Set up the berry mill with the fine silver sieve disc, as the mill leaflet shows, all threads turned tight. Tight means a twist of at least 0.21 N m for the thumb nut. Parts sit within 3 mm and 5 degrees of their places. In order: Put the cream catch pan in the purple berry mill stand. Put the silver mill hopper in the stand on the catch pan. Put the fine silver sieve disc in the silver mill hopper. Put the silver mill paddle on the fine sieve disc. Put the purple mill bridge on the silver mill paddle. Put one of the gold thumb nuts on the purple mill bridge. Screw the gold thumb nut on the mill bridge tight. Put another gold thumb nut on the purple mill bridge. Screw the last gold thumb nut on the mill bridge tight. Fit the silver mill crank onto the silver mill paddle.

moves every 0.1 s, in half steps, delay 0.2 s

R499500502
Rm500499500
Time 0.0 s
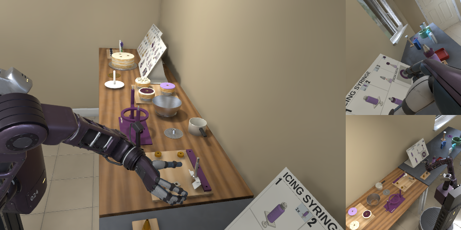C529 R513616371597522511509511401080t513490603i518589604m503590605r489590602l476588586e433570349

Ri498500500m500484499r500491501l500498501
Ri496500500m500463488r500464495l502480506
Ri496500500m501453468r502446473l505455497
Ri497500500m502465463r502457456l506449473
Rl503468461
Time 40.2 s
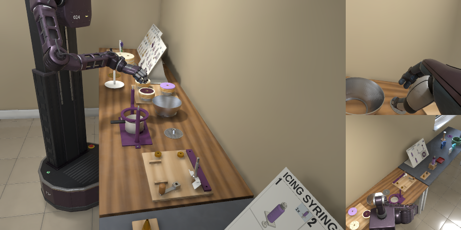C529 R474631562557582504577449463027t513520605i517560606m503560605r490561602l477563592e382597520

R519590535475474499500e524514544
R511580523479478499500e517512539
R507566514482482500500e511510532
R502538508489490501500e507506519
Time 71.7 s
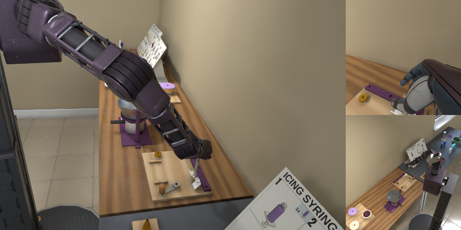C529 R533638430482575564595497530016t512519605i513560605m505537563r492534556l482533550e478555382

hold
hold
hold
R493512515498502499500
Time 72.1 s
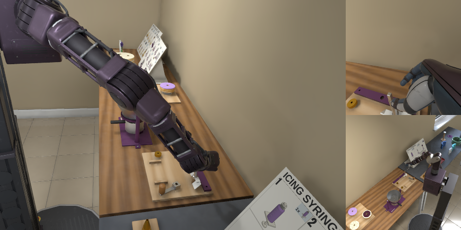C529 R537642426483570569597501524016t512519605i513560605m505537563r492534556l482533550e478563387

R488524526
R489528529
R490524527499500497500
R493514515
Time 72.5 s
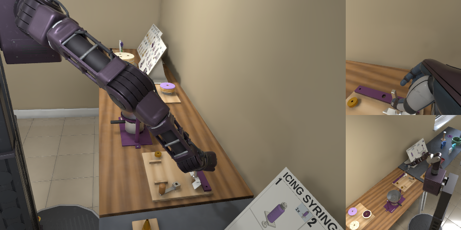C529 R536646429484571569597500523016t512519605i513560605m505537563r492534556l482533550e478565388

hold
hold
Rt500507500i499495500
hold
Rt500506500i500495500
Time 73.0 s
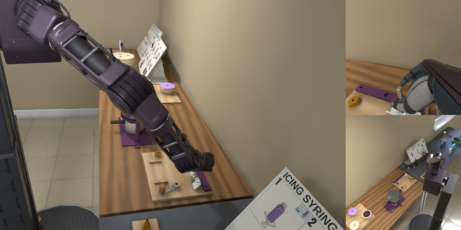C529 R535648431485571568597499523016t512519605i513560605m505537563r492534556l482533550e478568389

Rt500505500i501494500
Rt500505500i501494500
Rt500505500i500494500
Rt500505500i500494500
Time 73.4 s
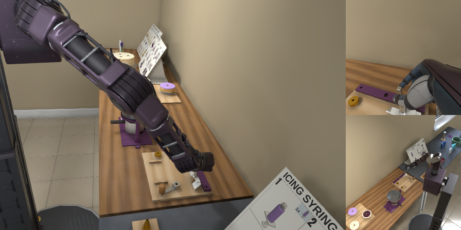C529 R535648431485571568597499523006t513526605i513554606m505536562r492534556l482533550e478568389

Rt500505500i501494500
Rt500502499i500497499
Rt500506497i501493497m500500499r500500499l500500499
Rt501511495i502489495m500500497r500500497l501500498
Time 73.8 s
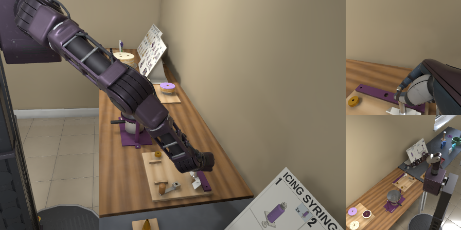C529 R535648431485571568597499523000t513531605i513548606m505536562r492534556l482533550e478568389

Rt501512496
Rm500500497l501500498
R498488503m500500497r500500498l500500498
R498476503r500500498
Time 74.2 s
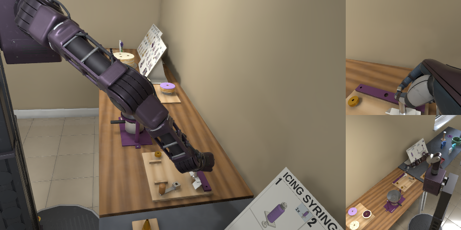C529 R535648431484571568597499523000t512531604i514547605m505537560r492534553l483533548e478568389

R497468501m500500497r500500498l500500498
R498466499
R497460501t502510496m500500498r500500498l501501498
R496458502m500500498r500500498
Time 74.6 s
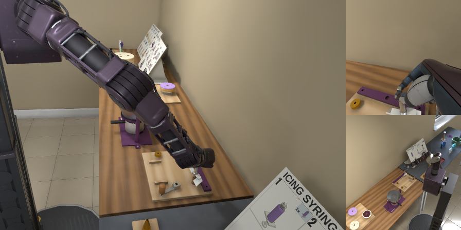C529 R535645432485571568597499523000t512532604i514547605m505537557r492533551l482533546e478564387

R497470501
Rm500500498r500501498l500500499
hold
hold
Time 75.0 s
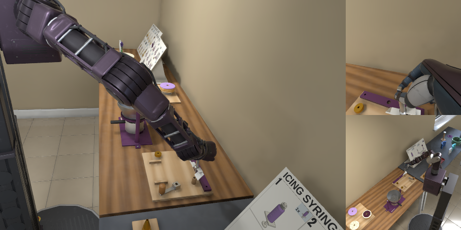C529 R535637431485571568597499523000t512532604i514547605m505537554r492533549l483534544e477558382

R490466512
R478432527500502500500
R468414539
R460410548
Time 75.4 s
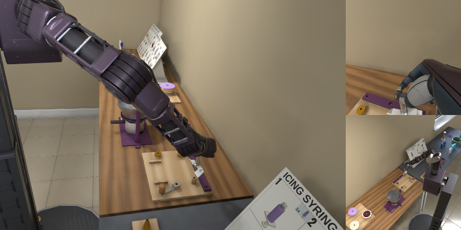C529 R535635433484571568597499523000t512532604i514547605m505537553r492534548l482534544e477556381

R454414558499502502500
R448422567
R444432573
R438440579502500501500
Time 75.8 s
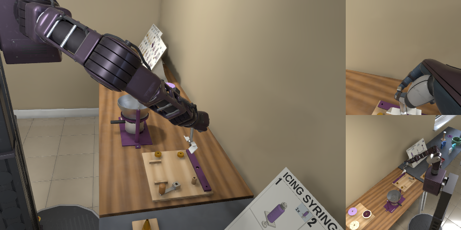C529 R526614444486572568598500520000t512532604i514547605m505537553r492534548l482534544e472546371

R434448581502502501500
R436454583500502500500t503510497m500501499r499501499l500501499
R437462585500502500500
R434470589
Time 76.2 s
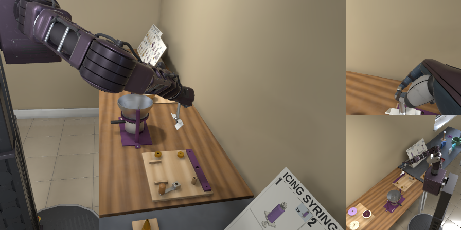C529 R513602461487572568598500519000t512532604i514547605m505537553r492534548l482534544e469546369

R431478591
R431484591500502500500e544526568
R431490591e546528584
R431496591500502500500e543534593
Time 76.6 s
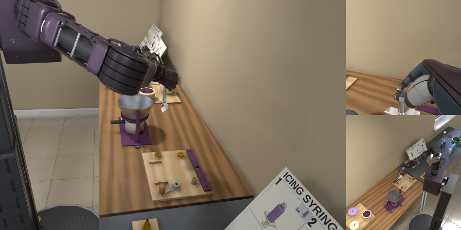C529 R499596480487572569598500518000t513531604i514547605m505538552r491535547l482535543e476550378

R429504590499502502500e535542605
R430512588499502502500e525544613
R433522588500502500500e513548617
R434534586500502500500e499554613
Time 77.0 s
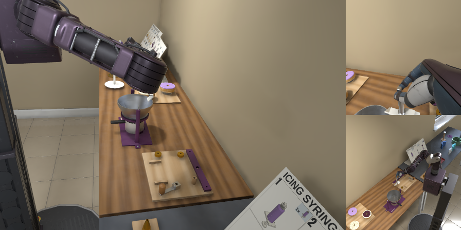C529 R484596499488572568599501516000t513531604i514547605m505538552r491535547l482535543e485558398

R440548576500502500500e485558599
R448562564500502500500e474560578
R467572538e472552544
R484574514e475542513
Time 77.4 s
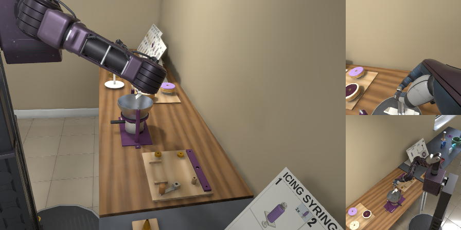C529 R471605517489572569599502514000t513531604i514547605m505538552r491535547l482535543e486570422

R496570502e479534499
R498562499e482528498
R498536499
hold
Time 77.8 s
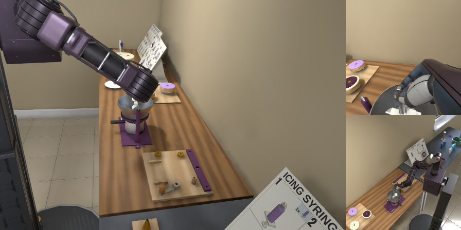C529 R468620520489572569599502514000t514531604i514547605m505538552r491535547l482535543e480579428

hold
hold
hold
R499504502499496497500
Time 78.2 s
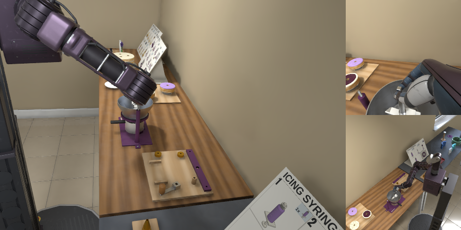C529 R468623520489572569599502514000t514531604i514547605m505538552r491535547l482535543e479581428

R502508501500490496500
R502512501502490497500
R500514500
R497516501
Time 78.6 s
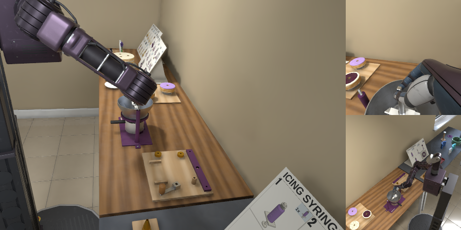C529 R468625520487572568598500519000t514531604i514547605m505538552r491535547l482535543e479581427

R496516502
R496520502
R497518501
R497512501
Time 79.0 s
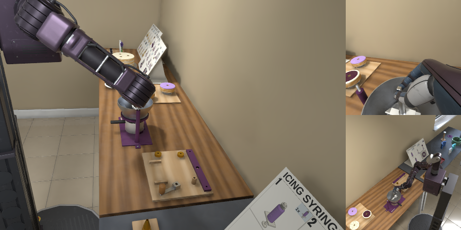C529 R468628520487572569598499520000t514531604i514547605m505538552r491535547l482535543e478583426

hold
hold
hold
Rt501505498i501495498
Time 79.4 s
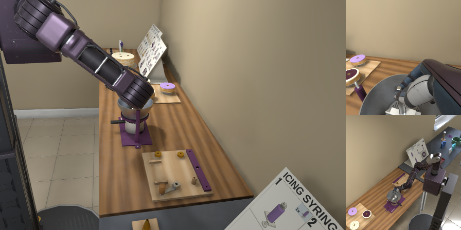C529 R468631520487572569598499520000t514531604i514547605m505538552r491535547l482535543e477584426

Rt501500500i500499500
Rt500498500i500502500
Rt500496500i499504500
Rt500491500i499509500m500500502r500500501l500500501
Rt499492500i499509500m500497504r500498503l501498502
Rm500500505r500499505l500499504
Ri500502500m500498504l500499503
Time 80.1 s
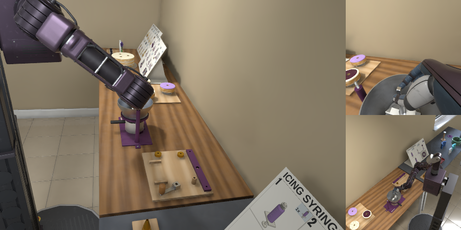C529 R468630520487572569598499520008t514524604i513554605m505538553r491535548l482534543e477584426

Rm500500505r500500502
Rm500500504r500500502l500500501
R500492493m500501503l500500501
R503476481r500500502l500500501e513480482
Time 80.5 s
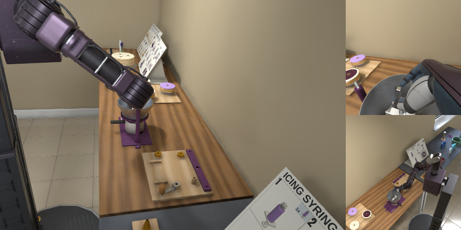C529 R468630520487572569598499520013t513521604i513558605m505536559r491534552l482533547e477584426

R504460472m500500501r500500502l501500501e519472477
R503448473m500500501l501500501e519470474
R504444479l500500501e517470477
R502450485r500500501l500500502e515472484
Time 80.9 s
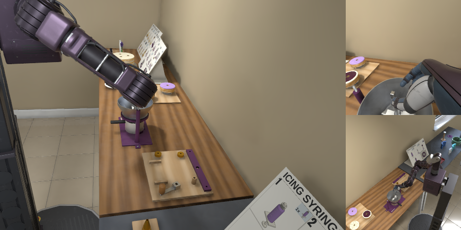C529 R469624515487572569598499519013t513521604i513558605m505536562r491534554l482533548e480581422

R498466492
R498484499
R499494502
hold
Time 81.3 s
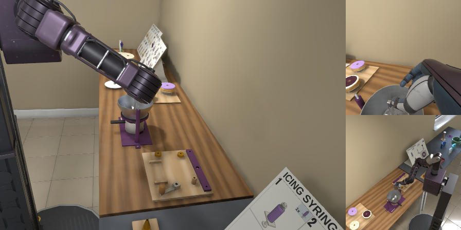C529 R470615512487572569598499520014t513521604i513558605m505536562r491534555l482533550e483575419

hold
Rt500499500i500502500m500500501
Rt500493501i500509501m499501508r500499504
Rt500482501i500520501m498511528r500501521l501497511
Rt500474500i503525500m497537540r498523542l499508532
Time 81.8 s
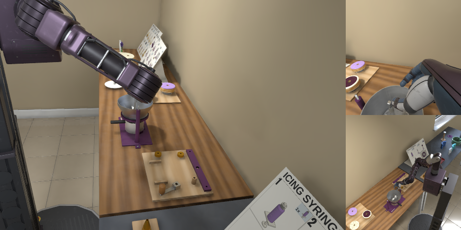C529 R470615512487572569598499520014t513521604i513558605m505536562r491534556l482533550e483575419

Rt500476498i504521498m498549533r497546542l495535539
Ri504512497m500537514r497554524l493553524
Rm501520501r500532505
Rm501509499r501516498l499523495
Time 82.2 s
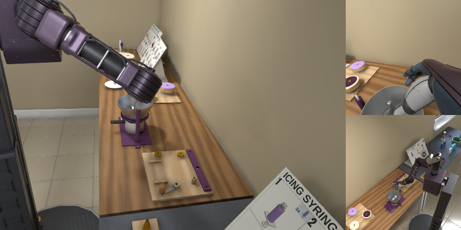C529 R470615512487572569598499520067t512496605i515584606m502567604r489552598l481540583e483575419

Rm500506500r501507498
R511500490497500498500t500511501i500490500m500487500r500491499l501486503
R535500470490500496500m500488500r500489500
R556506453483498497500t500514501i500491500m500488500r500489500l500486503e514458455
